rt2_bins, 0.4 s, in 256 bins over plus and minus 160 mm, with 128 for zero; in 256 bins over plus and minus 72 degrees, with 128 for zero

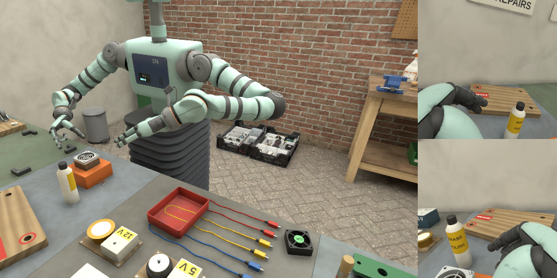R 455 -53 129, -1 82 -58, 100 1 0, 52, tips 12 -5 105, 12 83 106, 5 37 63. L 435 228 219, 0 -82 -58, -100 -1 0, 81, tips 13 10 103, 18 -89 104, 3 -89 105. Base. Camera 889 740 544, -78 -44 -45, -50 86 3

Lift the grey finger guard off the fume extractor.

0 128 132 125 128 128 128 91 128 128 128 128 128 128 128 128 128 128 128 128 128 128 128 0 128 128 128 128 128 128 128 128 128 128 128 128
